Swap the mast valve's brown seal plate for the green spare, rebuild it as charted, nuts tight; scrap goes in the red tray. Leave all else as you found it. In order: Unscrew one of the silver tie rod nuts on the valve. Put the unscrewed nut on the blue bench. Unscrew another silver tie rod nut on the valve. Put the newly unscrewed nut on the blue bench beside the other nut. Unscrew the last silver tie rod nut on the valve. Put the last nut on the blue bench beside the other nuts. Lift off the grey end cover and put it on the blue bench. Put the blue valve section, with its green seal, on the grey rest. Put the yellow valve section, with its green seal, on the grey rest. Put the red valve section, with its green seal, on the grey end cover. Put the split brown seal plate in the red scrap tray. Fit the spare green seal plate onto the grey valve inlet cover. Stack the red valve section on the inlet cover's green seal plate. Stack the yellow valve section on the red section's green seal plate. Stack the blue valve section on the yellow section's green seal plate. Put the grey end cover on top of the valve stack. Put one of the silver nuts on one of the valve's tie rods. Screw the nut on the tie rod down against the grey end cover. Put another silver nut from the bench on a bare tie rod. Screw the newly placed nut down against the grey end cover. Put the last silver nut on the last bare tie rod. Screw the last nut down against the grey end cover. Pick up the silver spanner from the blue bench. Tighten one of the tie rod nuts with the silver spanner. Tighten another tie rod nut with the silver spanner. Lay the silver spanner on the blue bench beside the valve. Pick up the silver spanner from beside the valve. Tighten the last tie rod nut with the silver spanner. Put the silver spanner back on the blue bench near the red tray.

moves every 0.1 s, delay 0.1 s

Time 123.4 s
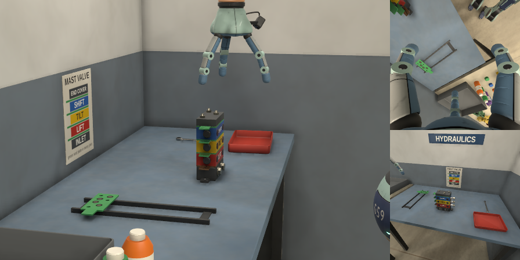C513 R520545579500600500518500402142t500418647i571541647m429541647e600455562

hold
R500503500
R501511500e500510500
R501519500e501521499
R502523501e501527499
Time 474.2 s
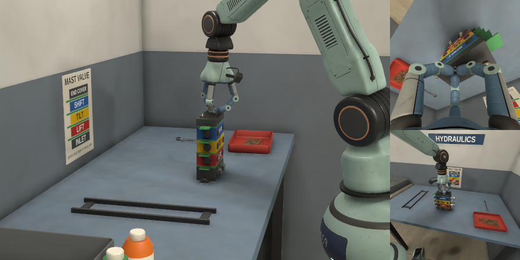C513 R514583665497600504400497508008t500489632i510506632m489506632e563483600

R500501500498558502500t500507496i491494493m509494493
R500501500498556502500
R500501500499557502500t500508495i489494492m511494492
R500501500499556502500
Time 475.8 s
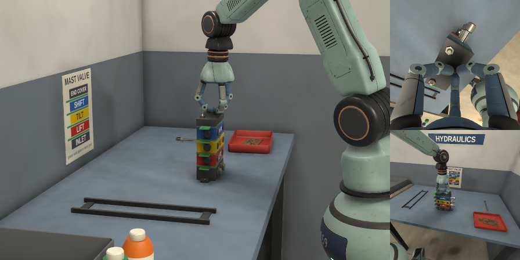C513 R514583665498600504591504458007t500489632i510506632m490506632e563483600

R500501500499534501500t500504498i495497497m505497497
Rt500499500i501500500m499500500
Rt500496500i503502500m497502500
Rt500495500i504503500m496503500
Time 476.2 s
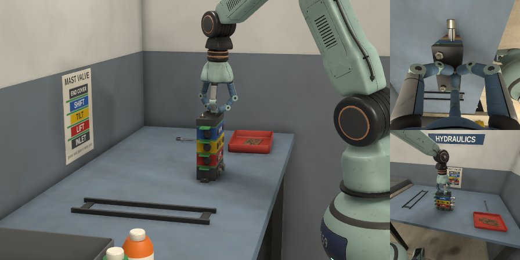C513 R514583665498600503574504433009t500487632i511506632m489506632e563484600

Rm497502500
Rt500498500i503501500m498501500
Rt500499500
Ri501500500
R500499500
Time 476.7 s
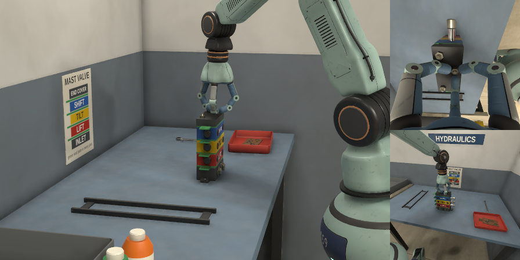C513 R514583665498600503575504434018t500483632i515508632m486508632e563484600

R500499500500496500500
R500499500501476499500m499500500
R500498500501455499500
R500499500501444498500
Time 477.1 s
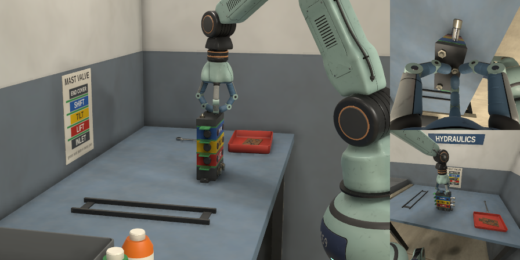C513 R514582665498600503593503464018t500483632i515508632m485508632e563483600

R500500500501443498500
R500500500501443498500
R501500500501443498500
R500500500501443498500
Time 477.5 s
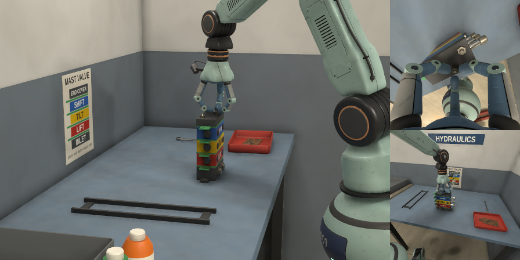C513 R514582665498600503587500549018t500483632i515508632m485508632e563483600

R500500500501444498500
R500500500501444498500
R500500500501443498500
R500500500501442498500
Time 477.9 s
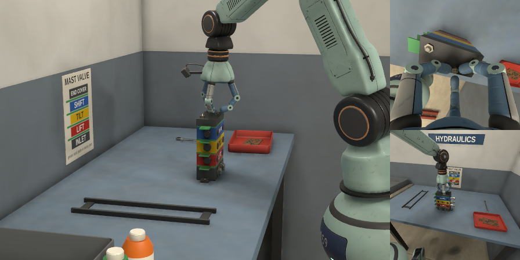C513 R514582665498600503519497598018t500483632i515508632m485508632e563483600

R500500500501443498500
R500500500501442498500
R500500500502443498500
R500500500502443498500
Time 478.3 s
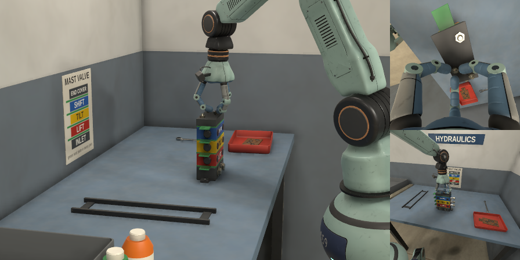C513 R514582665497600504438496578018t500483632i515508632m485508632e563483600

R500500500501442498500
R500500500501443497500
R500500500501444497500
R500500500501444498500
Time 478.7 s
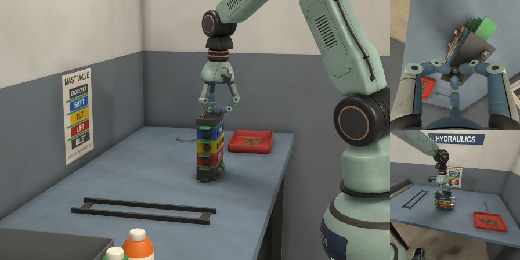C513 R514582665498600504400498502018t500483632i515508632m485508632e563483600

R500500500501443498500
R500501500501443498500
R500502500501442498500t500505500i496498500m504498500
R500502500502443498500
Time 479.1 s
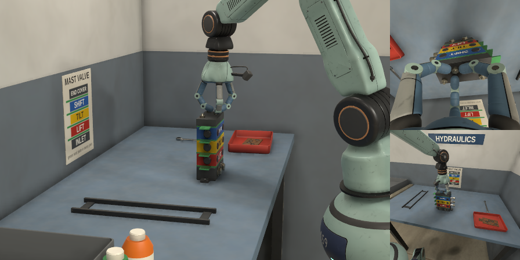C513 R514583665498600503434501425017t500484632i514508632m485508632e563483600

R500501500502447498500i496498500
R500500500501468499500t500504500i496498500m504498500
R500500500500488499500t500499500i496498500
Rt500499500i499499499m501500500
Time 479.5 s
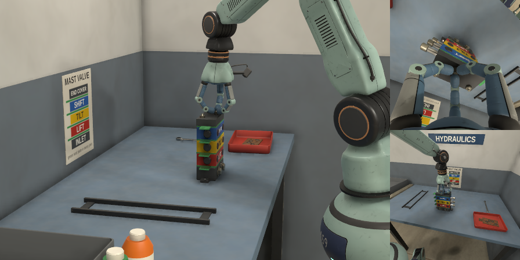C513 R514583665498600504480503402009t500488633i510506633m489506633e563483600

Rt500503498i496497496m504498497
R500501500500505500500
R500501500499525501500i496498497m504498497
R500501500499546502500
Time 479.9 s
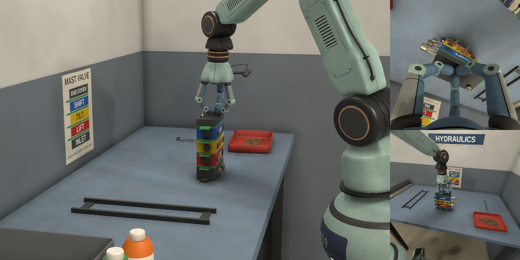C513 R514583665498600503465502406008t500488632i510506632m489506632e563483600

R500501500499556502500
R500501500499557502500
R500501500499558502500
R500501500499557503500
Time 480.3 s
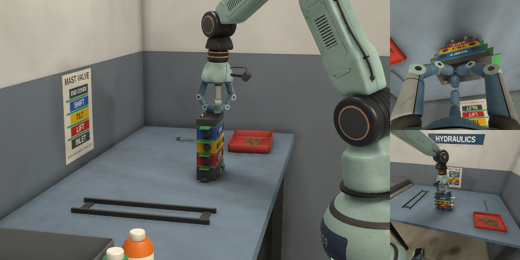C513 R514583665498600504406499466008t500488632i510506632m489506632e563483600

R500501500499557503500
R500501500498558502500t500503498i495497497m505497497
R500501500498556502500
R500501501499558502500t500504498i493496496m506496496
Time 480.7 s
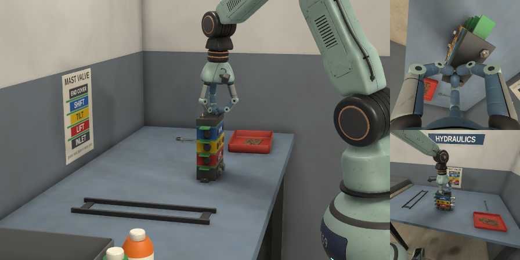C513 R514583665498600503413496549008t500489632i510506632m489506632e563483600

R500501500499558502500t500505497i493496495m507496495
R500501500499557502500i492495494m508495495
R500501500499558503500
R501501500499557503500t500506496i490495493m509494493
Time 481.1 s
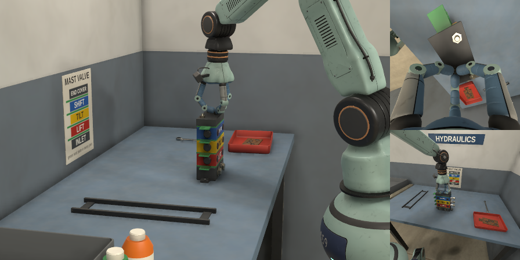C513 R514583665498600504483496598008t500489632i510506632m489506632e563483600

R501501500499557502500
R501501500499557502500t500507496i489494492m510494493
R501501500499557502500t500508495i488494491m511493492
R501502500499557502500i487493490
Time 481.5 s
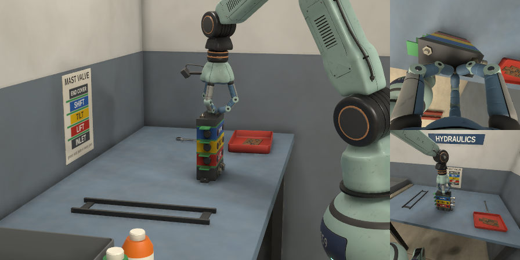C513 R514583665498600504565498576007t500489632i510506633m490506632e563484600

R501502500499556503500t500509494m512493491
R501502500499557503500i486493489m513492490
R500502500498558502500t500510493i485492488
R500502500498558502500
